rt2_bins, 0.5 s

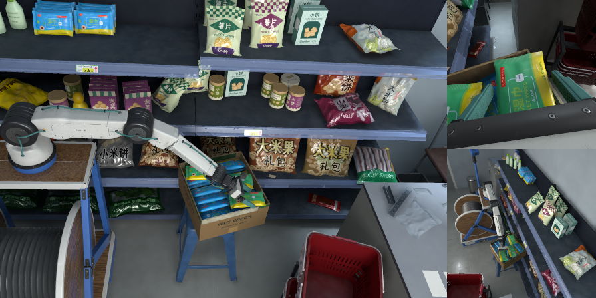R 212 -964 199, -12 -78 -61, -98 0 20, 105. Camera -932 -616 1656, 70 -12 -70, -7 -99 9

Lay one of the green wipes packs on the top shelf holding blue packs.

0 128 128 123 128 128 128 18
